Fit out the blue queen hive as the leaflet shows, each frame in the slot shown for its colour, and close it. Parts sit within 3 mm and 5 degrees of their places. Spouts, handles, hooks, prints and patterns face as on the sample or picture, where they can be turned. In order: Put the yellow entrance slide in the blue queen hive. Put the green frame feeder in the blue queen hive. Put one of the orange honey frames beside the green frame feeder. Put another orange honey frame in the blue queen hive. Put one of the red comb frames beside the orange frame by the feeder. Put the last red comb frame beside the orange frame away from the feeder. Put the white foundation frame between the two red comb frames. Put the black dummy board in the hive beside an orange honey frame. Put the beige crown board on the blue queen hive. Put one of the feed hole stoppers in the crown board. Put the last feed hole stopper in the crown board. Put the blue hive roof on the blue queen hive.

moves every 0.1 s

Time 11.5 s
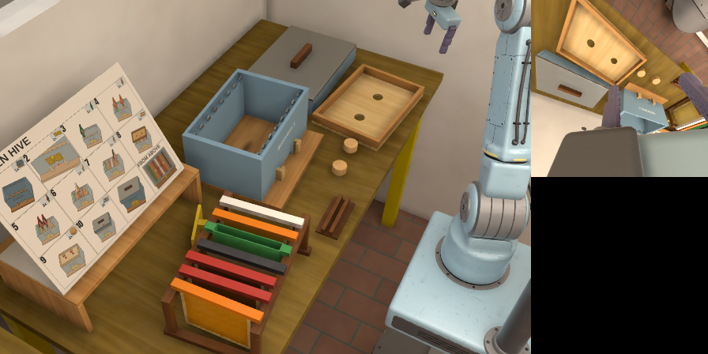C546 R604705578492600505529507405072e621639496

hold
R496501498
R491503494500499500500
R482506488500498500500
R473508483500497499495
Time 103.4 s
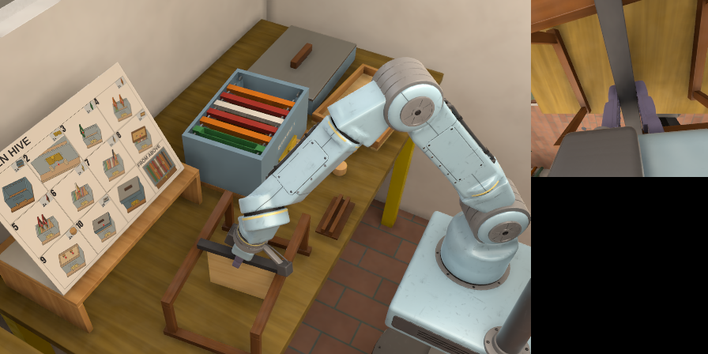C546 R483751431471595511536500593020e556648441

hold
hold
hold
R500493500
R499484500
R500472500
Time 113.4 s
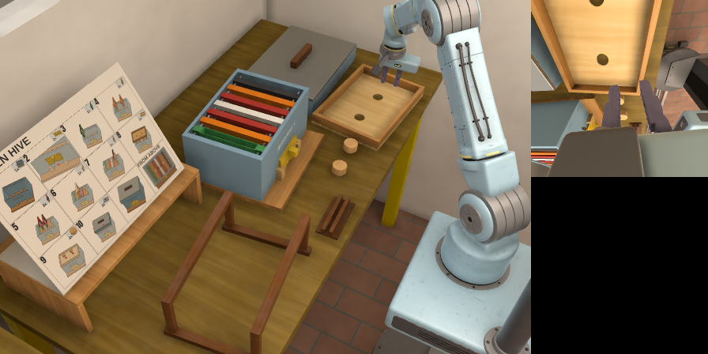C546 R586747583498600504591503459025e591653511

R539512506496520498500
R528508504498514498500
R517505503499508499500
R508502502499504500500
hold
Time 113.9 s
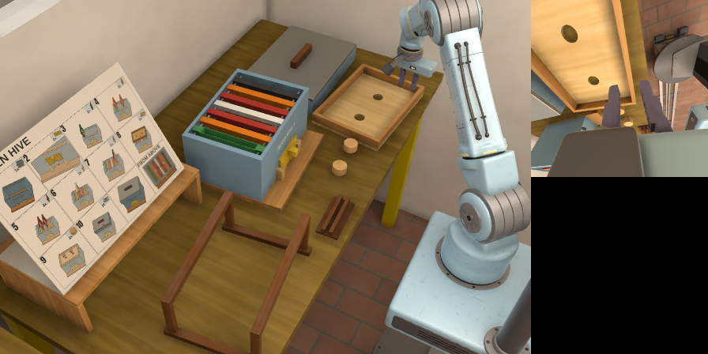C546 R597750585500600500581500442025e594656516

hold
hold
hold
R500506500
R500513500
R500523500500500499500
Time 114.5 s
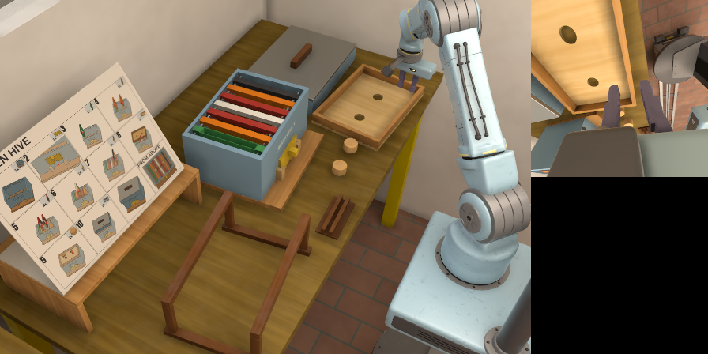C546 R597753585500600500582500442025e594657517

R500531499
R499539499
R500543499501500500500
R500539500
R500533499
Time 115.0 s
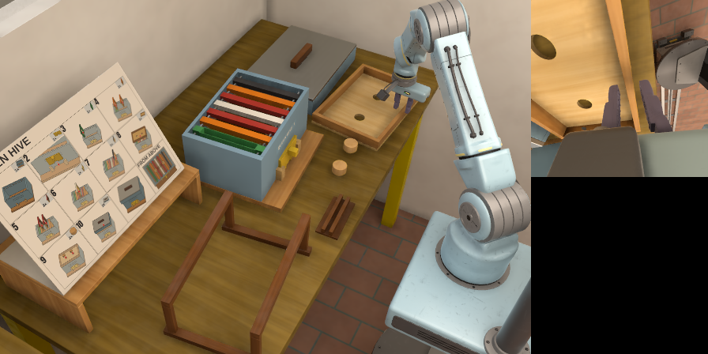C546 R597773585501600501582500442025e592667525

R500524500
R501514500500500500487
R504506498
R505501497
R504500498
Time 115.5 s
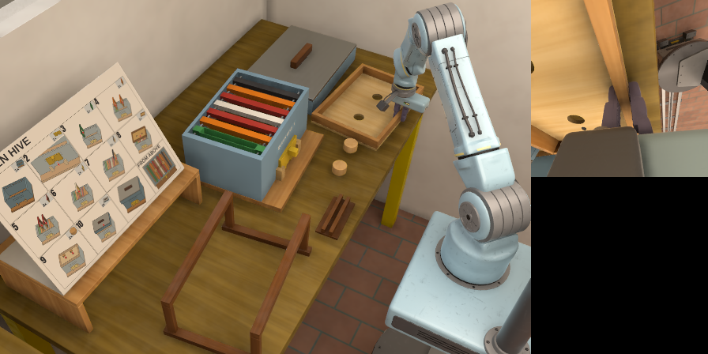C546 R598780584501600501582500442012e592670528

hold
R500501499
R500500499500500500488
Re504499500
R500500500
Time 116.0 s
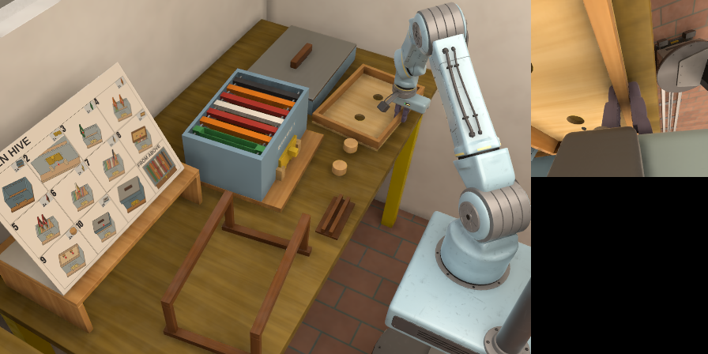C546 R599780584501600501582500442012e593670528

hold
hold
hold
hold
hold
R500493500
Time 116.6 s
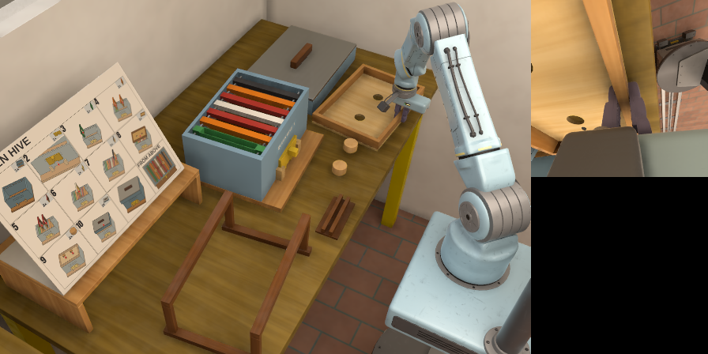C546 R599780584501600501582500442011e593670528

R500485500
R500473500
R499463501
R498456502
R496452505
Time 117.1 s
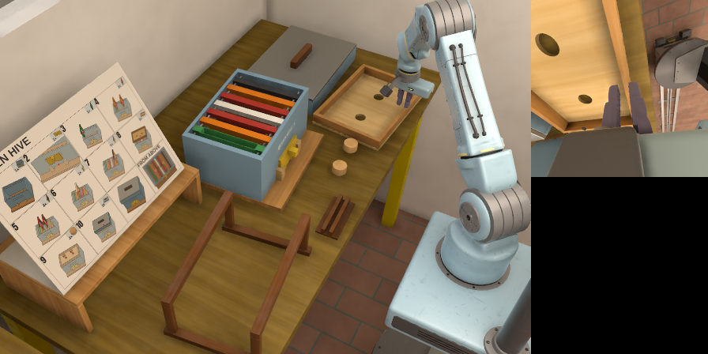C546 R598764584501600501582500442009e594662521

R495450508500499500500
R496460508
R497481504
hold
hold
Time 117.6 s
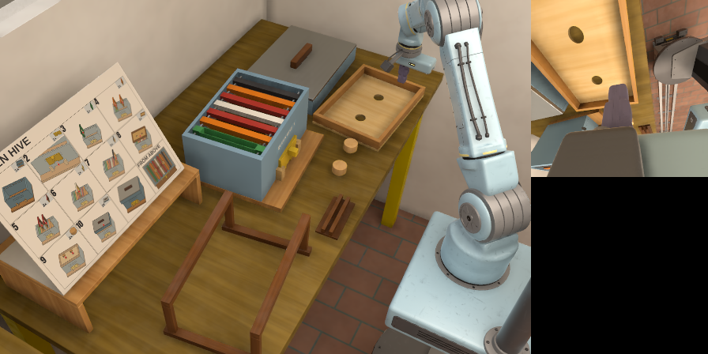C546 R597748587501600501582500443000e594656516

R501506498500500500512
R502513496500500500526
R503523494
R503532495499501501500
R501541497
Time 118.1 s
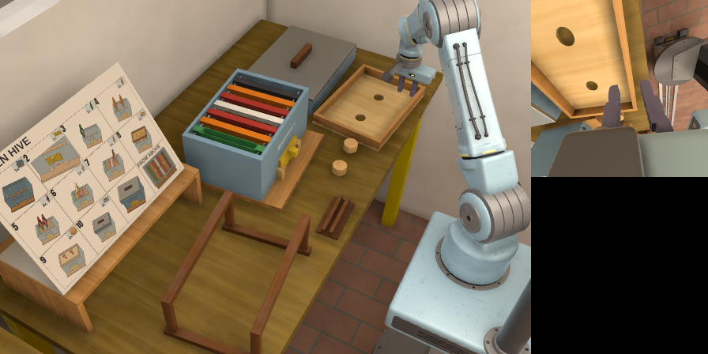C546 R598758585500600501582500443026e594659519

R501545499500500500500
R500542499
R500536500
R500525500
R501516500500500500486
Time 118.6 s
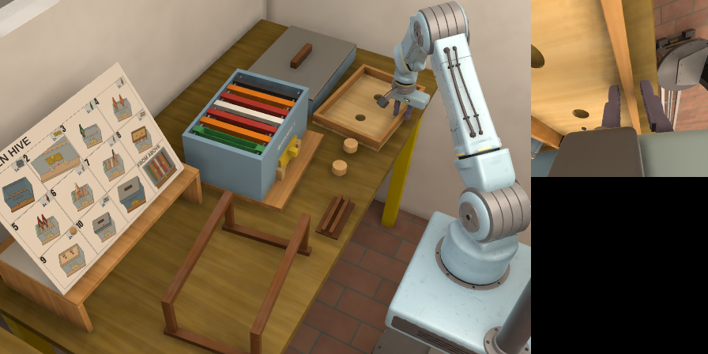C546 R598777585500600500582500443026e593669527

R503508498
R505502497
R504500497
hold
hold
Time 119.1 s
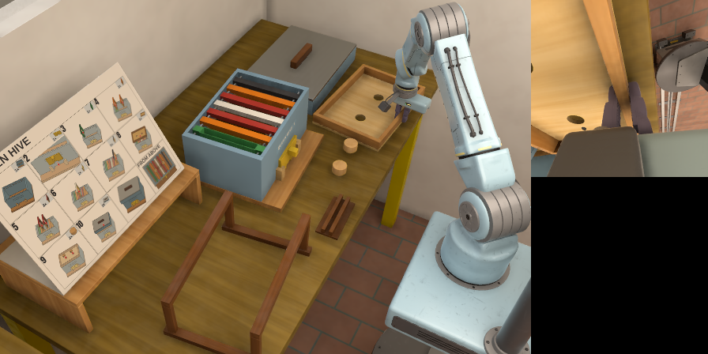C546 R599780584500600500582500443012e594670528

R500500500500500500494
R500500500500500500494
R500500500500500500494
hold
hold
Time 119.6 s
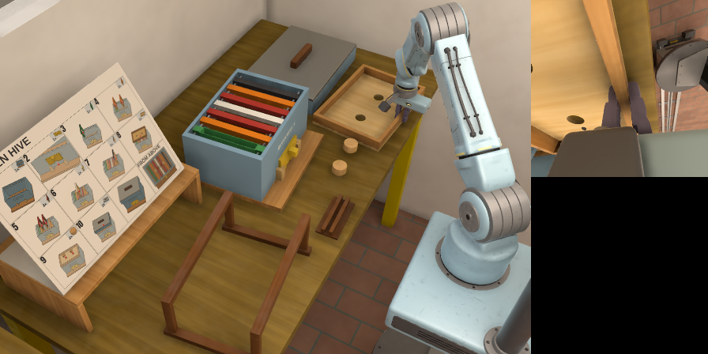C546 R599780584500600500582500443012e594670528

hold
R500493500
R500485500
R500473500
R500463501
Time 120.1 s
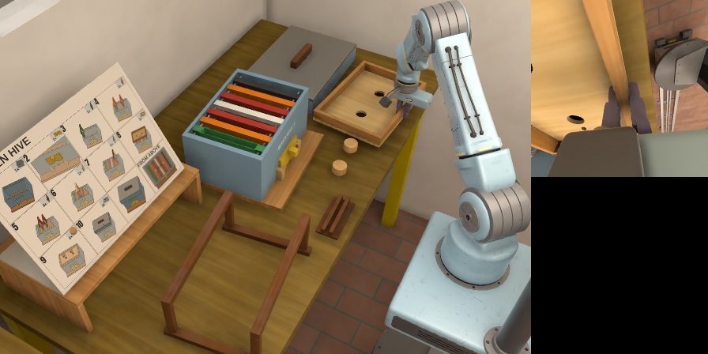C546 R599774583501600500582499443011e594667525

R498454503
R496450506
R495449509
R494448510501499501500
R489451508
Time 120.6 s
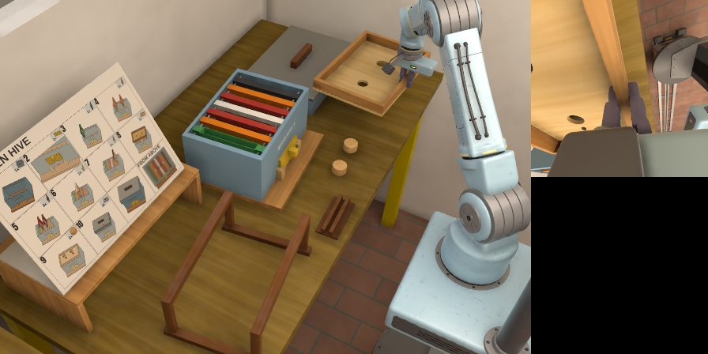C546 R598750586501600500582499443011e594656516

R484454505500499500500
R475461497500498500500
R467470488501498501500
R460479480501498501500
R457487476500497501500
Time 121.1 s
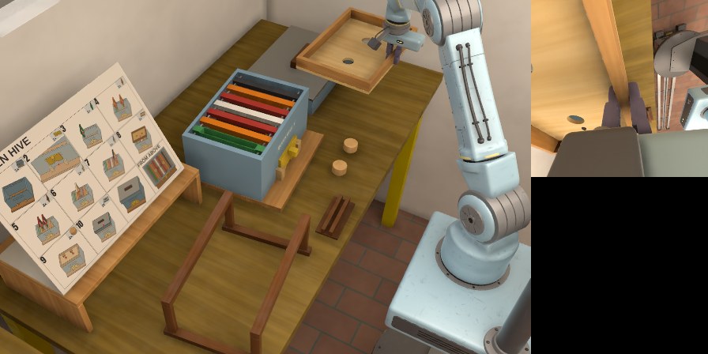C546 R582728583501600501584500446011e590650507

R456494473500497501500
R456498471500497501500
R457501471501497501500
R457502471501497501500
R457502470500498501500
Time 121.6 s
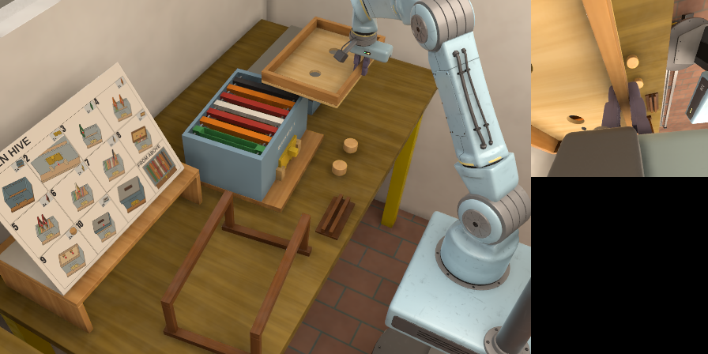C546 R561727569501600501586500450011e581646496

R457502471500498501500
R457502471500497501500
R457502471500497501500
R457502471500497501500
R457502471501497501500
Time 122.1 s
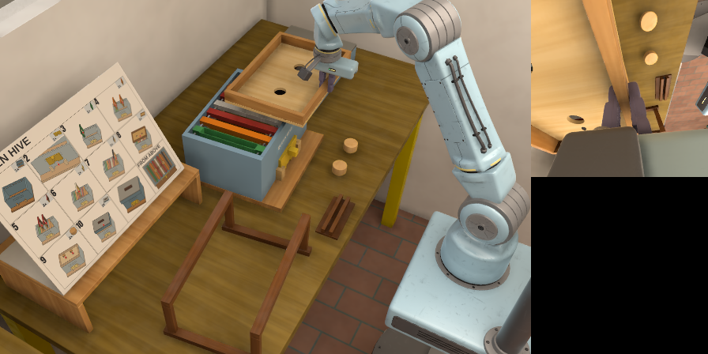C546 R534729552500600500589500454011e572646487

R458502471501497501500
R459502471
R464502475500498501500
R469502479500498501500
R478501485500498501500
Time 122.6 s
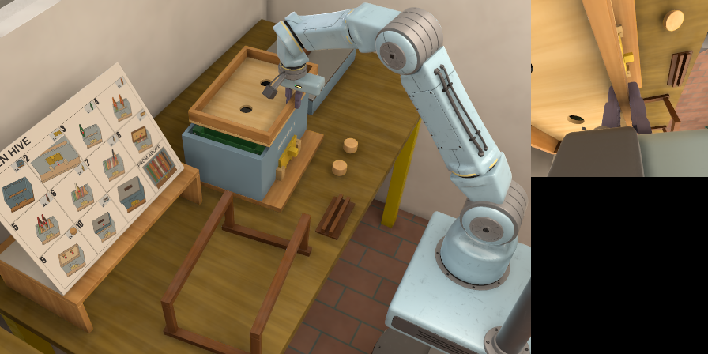C546 R515731538500600501591500458011e563649481

R486500491
R494499496
hold
R500499500
hold
R500500500
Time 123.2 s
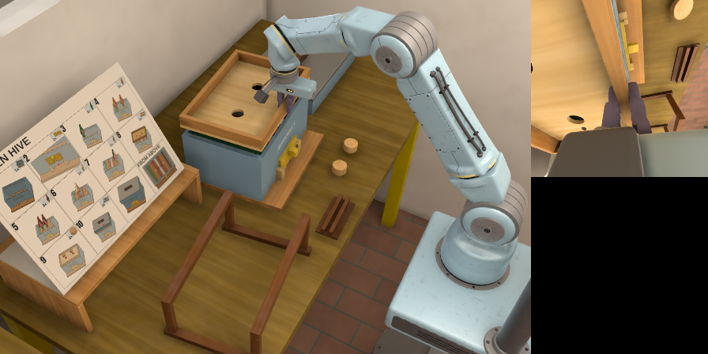C546 R510731535500600501591500459011e562649480

R500505501
R500510501
R500512501500501501500
R500511501
R500510501
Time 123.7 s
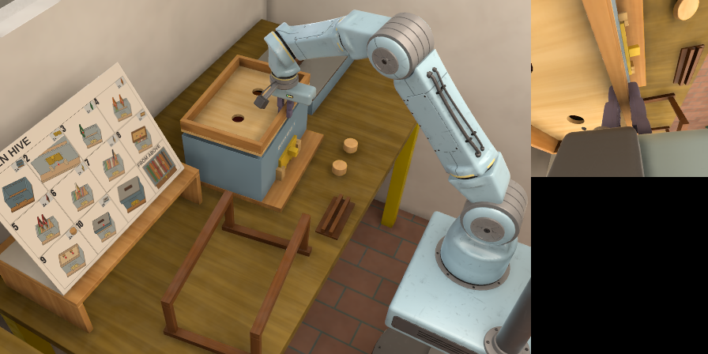C546 R510736535500600500591500458011e560651481

R499509500
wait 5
R500500499
hold
hold
hold
